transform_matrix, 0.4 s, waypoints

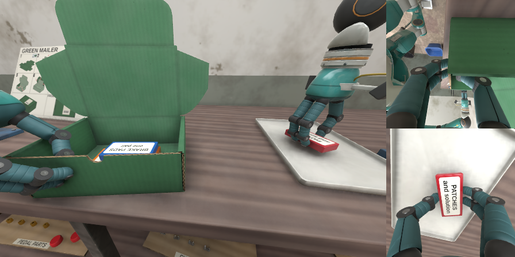R 470 -281 35, -1 0 -100, -25 97 0, 40, tips 0 -29 145, 12 28 147, -12 29 146. L 335 185 52, 0 -64 -77, 100 0 0, 0, tips 0 7 145, 12 -7 146, -12 -6 146. Base. Head 0 25. Camera 198 0 182, 91 0 -42, 0 -100 0
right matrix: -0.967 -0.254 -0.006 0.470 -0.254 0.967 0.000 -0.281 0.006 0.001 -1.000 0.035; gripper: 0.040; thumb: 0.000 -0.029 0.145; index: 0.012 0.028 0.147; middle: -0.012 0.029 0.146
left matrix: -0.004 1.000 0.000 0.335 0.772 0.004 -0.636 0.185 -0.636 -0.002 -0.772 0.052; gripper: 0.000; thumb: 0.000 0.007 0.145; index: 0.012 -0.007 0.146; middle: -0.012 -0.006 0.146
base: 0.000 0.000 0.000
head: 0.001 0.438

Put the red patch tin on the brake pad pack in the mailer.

right matrix: -0.967 -0.255 -0.006 0.471 -0.255 0.967 -0.001 -0.280 0.006 0.001 -1.000 0.108; gripper: 0.025; thumb: 0.000 -0.015 0.141; index: 0.012 0.018 0.144; middle: -0.012 0.019 0.144
left matrix: -0.005 1.000 -0.002 0.334 0.774 0.002 -0.634 0.185 -0.634 -0.005 -0.774 0.048; thumb: 0.000 -0.014 0.133; index: 0.012 0.011 0.137; middle: -0.012 0.013 0.137
